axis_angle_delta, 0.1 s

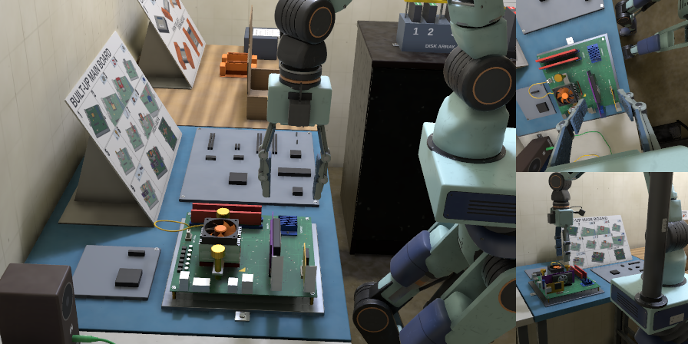R 360 246 181, 1 1 -100, -100 -7 -1, 70. Base. Camera 344 1208 727, 7 -88 -48, -100 -9 3

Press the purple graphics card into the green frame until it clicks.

position: -0.4 0.0 0.7; rotation: -0.45 0.87 0.19 0.4
